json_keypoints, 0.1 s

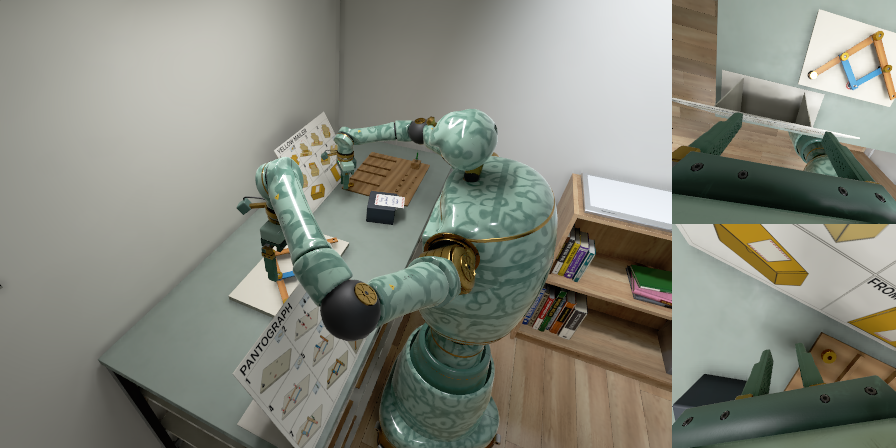R 596 -386 73, 0 1 -100, 63 -78 -1, 32. L 417 343 345, 0 0 -100, 0 -100 0, 110. Base. Camera 62 849 937, 33 -71 -63, -90 -43 1
{"right": {"points": [596.3, -387.4, 193.0, 579.4, -366.1, 73.3, 612.3, -406.8, 72.8]}, "left": {"points": [416.5, 342.6, 464.8, 417.0, 277.6, 344.8, 417.0, 407.6, 344.8]}, "base": [0.0, 0.0, 0.000]}

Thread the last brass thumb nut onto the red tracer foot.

{"right": {"points": [598.7, -443.7, 179.4, 575.6, -431.7, 59.4, 622.0, -455.9, 59.5]}, "left": {"points": [416.7, 342.8, 464.6, 417.3, 277.9, 344.6, 417.2, 407.9, 344.7]}, "base": [0.0, 0.2, 0.000]}
